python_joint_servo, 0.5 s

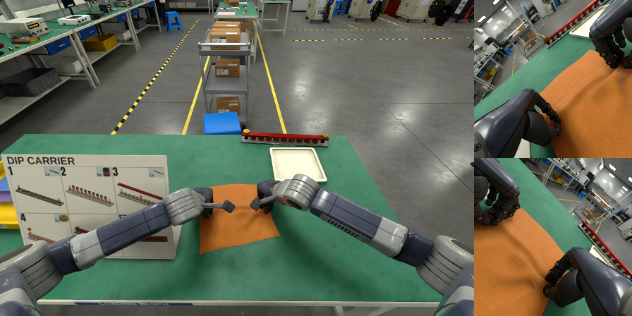R joints 44 58 -93 96 36 -58 39, 519 -89 16, 0 3 -100, 93 36 2, 7, tips 15 26 124, 21 47 124, 4 50 125, -13 47 122, -28 49 109. L joints 43 55 -96 103 22 -71 63, 493 94 15, 1 -4 -100, -100 6 -1, 12, tips 15 -34 123, 21 -45 124, 4 -75 125, -13 -53 122, -28 -54 110. Torso joints 526. Base. Head 0 43. Camera 117 0 613, 73 0 -68, 0 -100 0
right.servo_j([0.770, 1.010, -1.632, 1.684, 0.637, -1.016, 0.677])
right.gripper.move(0.007)
right.move_thumb(0.015, 0.026, 0.124)
right.move_index(0.021, 0.047, 0.124)
right.move_middle(0.004, 0.050, 0.125)
right.move_ring(-0.013, 0.047, 0.122)
right.move_little(-0.028, 0.049, 0.109)
left.servo_j([0.757, 0.956, -1.682, 1.803, 0.390, -1.247, 1.104])
left.gripper.move(0.012)
left.move_thumb(0.015, -0.034, 0.123)
left.move_index(0.021, -0.045, 0.124)
left.move_middle(0.004, -0.075, 0.125)
left.move_ring(-0.013, -0.053, 0.122)
left.move_little(-0.028, -0.054, 0.110)
torso.move(0.526)
base.move(0.000, 0.000, 0.000)
head.move(0.000, 0.749)

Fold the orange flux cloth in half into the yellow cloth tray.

right.servo_j([0.769, 1.008, -1.633, 1.679, 0.638, -1.014, 0.676])
right.gripper.move(0.000)
right.move_thumb(0.016, 0.047, 0.120)
right.move_index(0.020, 0.040, 0.122)
right.move_middle(0.004, 0.044, 0.123)
right.move_ring(-0.013, 0.048, 0.122)
left.servo_j([0.756, 0.956, -1.681, 1.799, 0.392, -1.245, 1.103])
left.gripper.move(0.000)
left.move_thumb(0.015, -0.040, 0.124)
left.move_index(0.021, -0.048, 0.125)
left.move_middle(0.004, -0.067, 0.125)
left.move_ring(-0.013, -0.048, 0.122)
left.move_little(-0.027, -0.050, 0.110)
head.move(0.002, 0.750)
